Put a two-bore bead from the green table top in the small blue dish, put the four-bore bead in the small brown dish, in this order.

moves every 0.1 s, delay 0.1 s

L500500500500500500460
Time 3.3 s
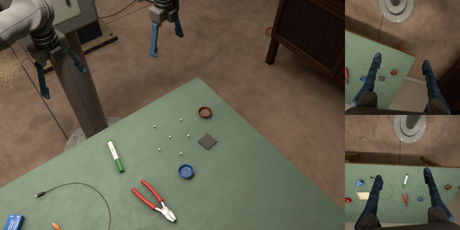C553 R411680415500600500567500574124e339635377 L489691469500600500567500575124e520644545

L501501498500498501460
L501503495500495502460
L503507487501490504500
L504511479501486506460
L507515469501482508460
L508520462500480508460
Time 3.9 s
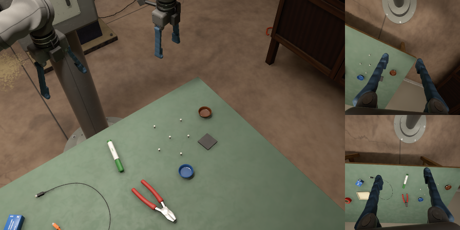C553 R411680415500600500567500574124e339635377 L490694465495600501557502582084e520647540

L510522456500479509460
L510524453500479508460
L511524452500479508476
L511525452500479508500
L511525452500479508500
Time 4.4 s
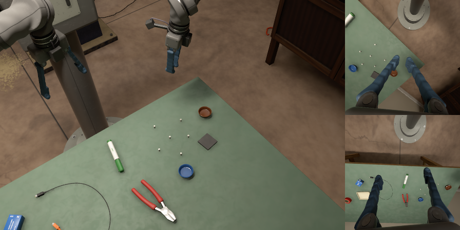C553 R411680415500600500567500574124e339635377 L494702448483599499532506594020e520653529

L511525451500479509500
L511524451500479509500
L511524451500478508500e487523466
L511524451500478508500e486523465
L511525452500479508500
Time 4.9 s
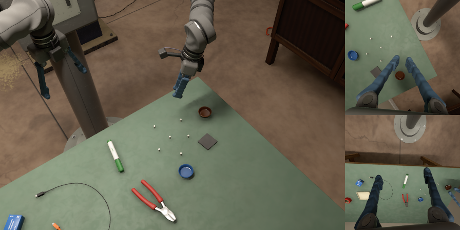C553 R411680415500600500567500574124e339635377 L499713426470595493498507600020e515664511

L511527454500479508500
L511527456500479508500
L509528462500478508500
L507526468500479507500
L505524476500481507500
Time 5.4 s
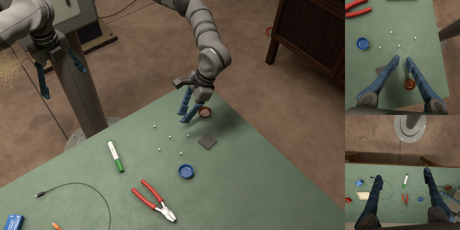C553 R411680415500600500567500574124e339635377 L503723409462591485470503595020e509669500

L504519482500485505500
L503514488499489503500
L502509492499494501500
hold
L501502498500499500500
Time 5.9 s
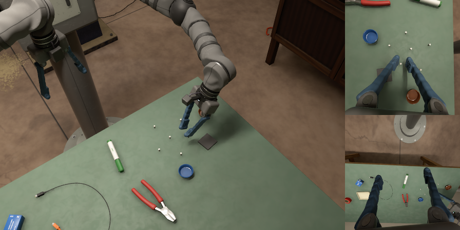C553 R411680415500600500567500574124e339635377 L505731401459588477451500587020e505675495

hold
hold
hold
L500506501
L500512501
L500517501
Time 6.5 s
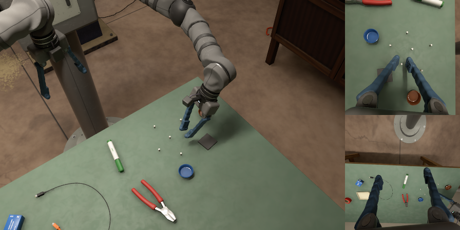C553 R411680415500600500567500574124e339635377 L505732401460589477451500587020e504676495

L500518500
L500514500
L500510500
L500505500
hold
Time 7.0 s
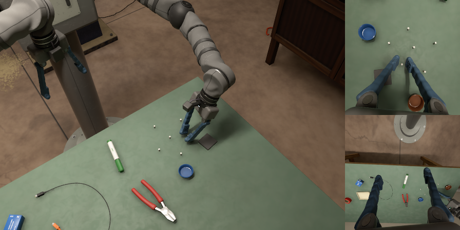C553 R411680415500600500567500574124e339635377 L505738401459588477451500587020e503678495

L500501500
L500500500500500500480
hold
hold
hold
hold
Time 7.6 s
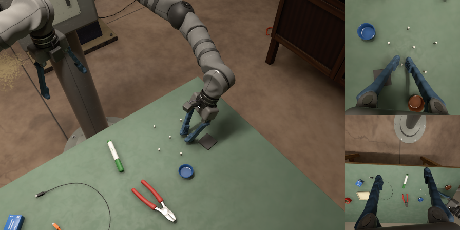C553 R411680415500600500567500574124e339635377 L505739401459588477451500587005e503678495

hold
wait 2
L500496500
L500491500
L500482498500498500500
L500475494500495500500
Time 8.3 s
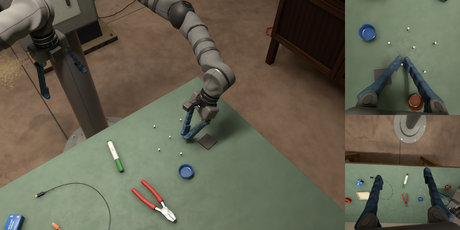C553 R411680415500600500567500574124e339635377 L505736401460588477450500587005e504677495

L500474480500486500500e498495494
L500479466500477500500
L498489453500469500500
L499498447499464500500
L499503446499461500500
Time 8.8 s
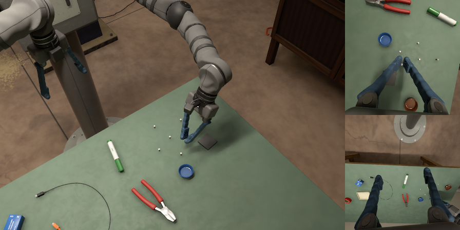C553 R411680415500600500567500574124e339635377 L505729387469589466425499566004e500676489

L500505448499460499500
L500504454499460499500
L500504460499462499500
L501503469499467499500
L501503476499475499500
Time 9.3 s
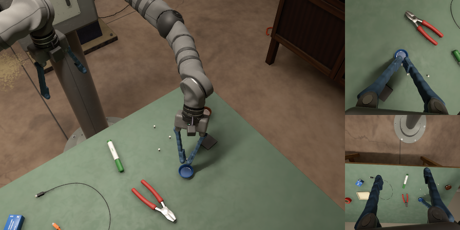C553 R411680415500600500567500574124e339635377 L505730370489589455402499522004e493678482

L501502484499484499500
L500501491499491500500
hold
hold
hold
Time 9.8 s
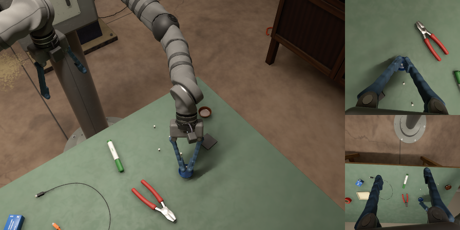C553 R411680415500600500567500574124e339635377 L505731365499588453400500502004e489678477

L500501500
hold
hold
L500505500
L499510500
L499515500
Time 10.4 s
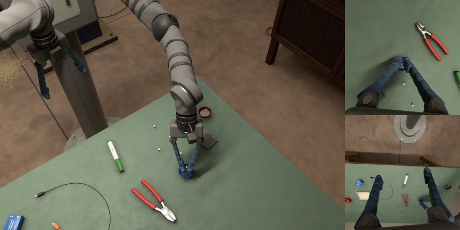C553 R411680415500600500567500574124e339635377 L505732365499588453400500502004e489679477

L500516500
L500513500
L500508500
L500504500
L501502500500500499510
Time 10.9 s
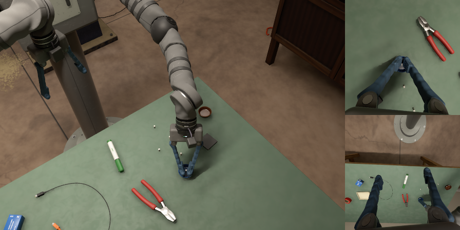C553 R411680415500600500567500574124e339635377 L504737365499588453400500502004e488681477

L501501500501500499504
hold
L500501500500500500500
hold
hold
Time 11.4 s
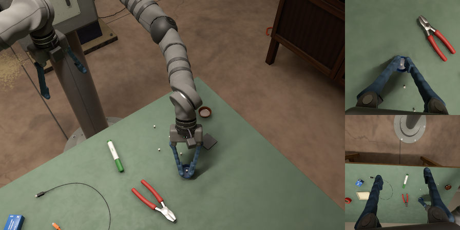C553 R411680415500600500567500574124e339635377 L505737365499588453400500502010e487681477

hold
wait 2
L500494500
L500486501
L500474508
L499468519500500500510
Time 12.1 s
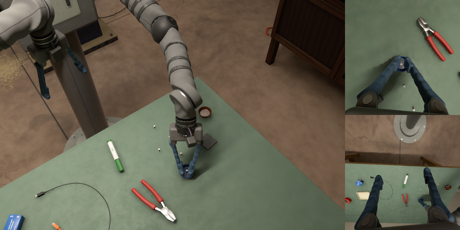C553 R411680415500600500567500574124e339635377 L504735365499588453400500502010e488680477

L498475537
L496488552
L495500563
L495505567
L494506568
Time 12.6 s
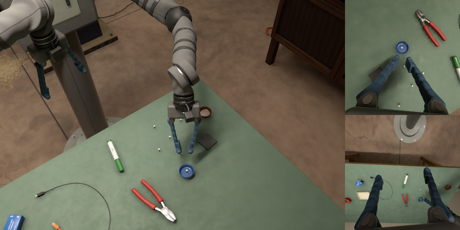C553 R411680415500600500567500574124e339635377 L503728385500588452400501502020e503684499

L494507567
L495507563
L495506557
L496505547
L497504537
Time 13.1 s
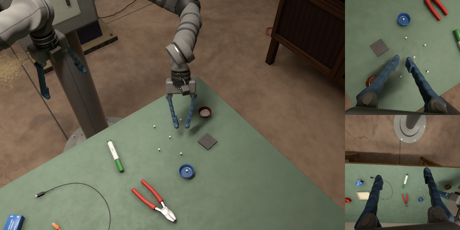C553 R411680415500600500567500574124e339635377 L501730411500588452400501502020e511687524

L498504525
L499502515
L499502508
hold
L500500501
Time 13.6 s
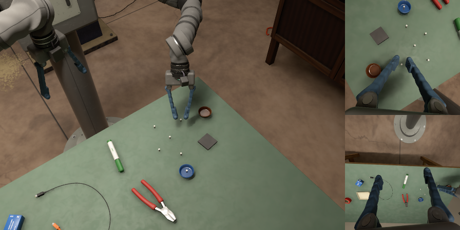C553 R411680415500600500567500574124e339635377 L501731418499588453400500502020e512687530

hold
hold
L500506500
L500512500
L500518500
L500519500
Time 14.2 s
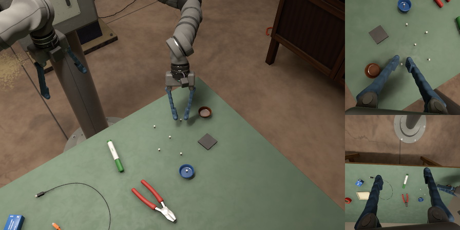C553 R411680415500600500567500574124e339635377 L501733418499588453400500502020e512687530

L500517500
L500511500
L500506500
hold
L500501500
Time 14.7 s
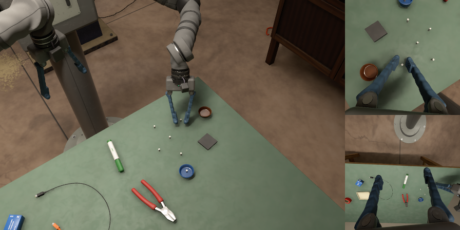C553 R411680415500600500567500574124e339635377 L501739418499588453400500502020e510690531

L500500500500500500480
hold
hold
hold
hold
hold
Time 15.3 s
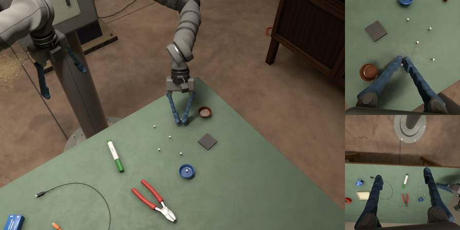C553 R411680415500600500567500574124e339635377 L501739418499588453400500502004e510690531

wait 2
L500493500
L502485501
L513475504
L526472510
L541480515
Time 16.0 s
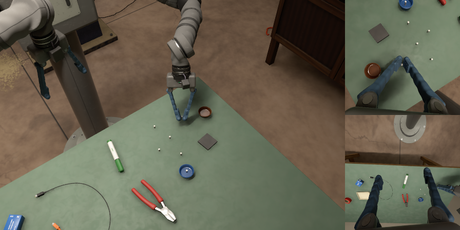C553 R411680415500600500567500574124e339635377 L504732419499588453400500502004e512686532

L549492519
L547501517
L540503514
L527503510
L516502506
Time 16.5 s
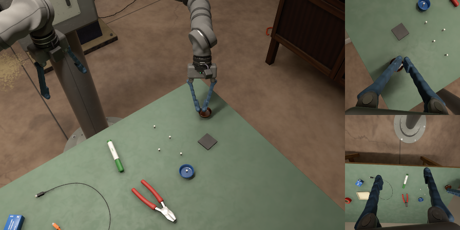C553 R411680415500600500567500574124e339635377 L522731425498588453400500503004e514682539

L508501503
hold
hold
hold
L500505500
L500510500
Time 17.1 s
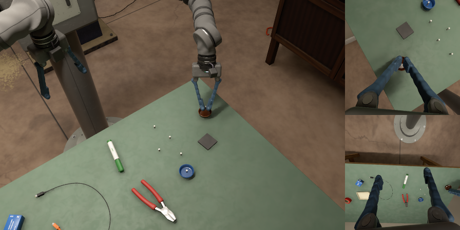C553 R411680415500600500567500574124e339635377 L524731426499588453400500502004e514682539

L500515500
L500516500
L500514501
L500509501
L500504500
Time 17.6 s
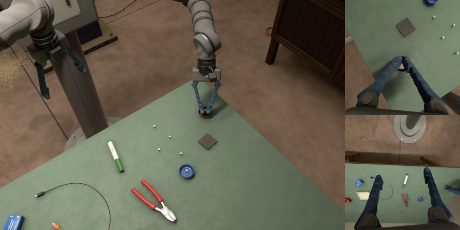C553 R411680415500600500567500574124e339635377 L524737426499588453400500502004e514684540

L500502500500500500510
L500501500500500500504
hold
hold
hold
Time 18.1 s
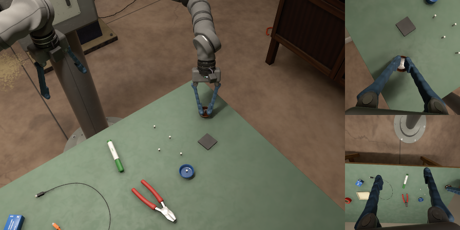C553 R411680415500600500567500574124e339635377 L524737426499588453400500502010e513685540

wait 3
L500493500
L500485500
L500469503e504489501
L500456507500500500540e506483504
L501448515500500500540e508478510
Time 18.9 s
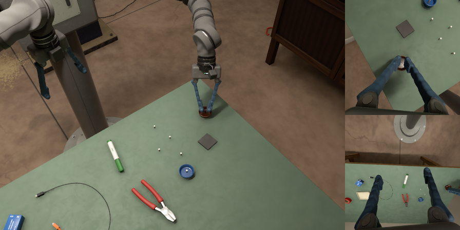C553 R411680415500600500567500574124e339635377 L524729427499588453400500502010e515682540

L500448521500500500540
L500456523501500500540
L500465520501500501539
L500477514
L501486508
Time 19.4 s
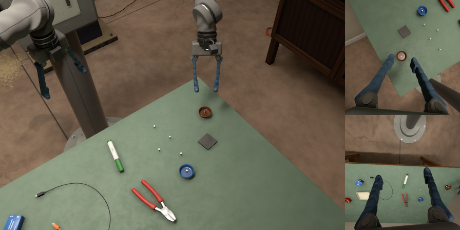C553 R411680415500600500567500574124e339635377 L524712435500588453400500502050e517674546

L500494504
hold
hold
hold
hold
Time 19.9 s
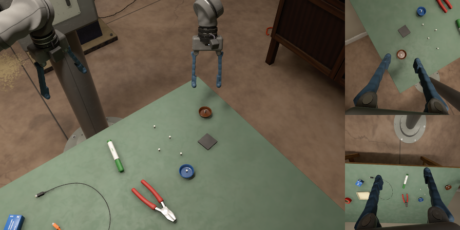C553 R411680415500600500567500574124e339635377 L524710436499588453400500502070e517672547

hold
hold
hold
hold
hold
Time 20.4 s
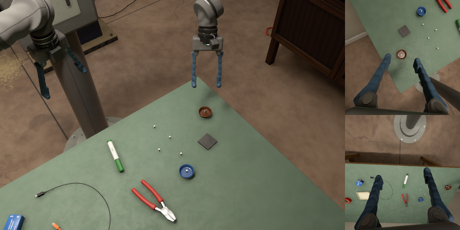C553 R411680415500600500567500574124e339635377 L524710436499589453400500502070e517672547

done
